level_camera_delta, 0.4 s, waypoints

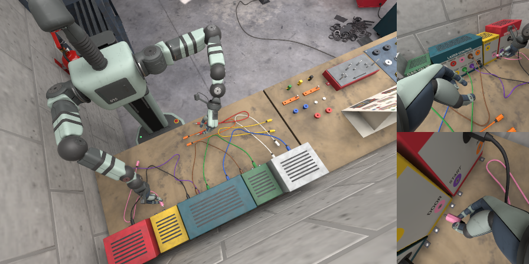R -281 1014 0, 76 61 -20, -64 67 -38, 3, tips 13 29 104, 13 51 105, 5 37 53, -8 36 47. L -45 841 328, -55 81 -20, -34 0 94, 12, tips 12 -22 104, 13 -57 105, 6 -36 62, -8 -34 55. Base. Camera 1092, -7 93 35, 100 8 0

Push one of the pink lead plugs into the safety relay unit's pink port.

R504515491502515496497t503525488i505476488m500500500r500500500 L500500500500500500501t500500500i500500500m500500500r500500500 B500500500
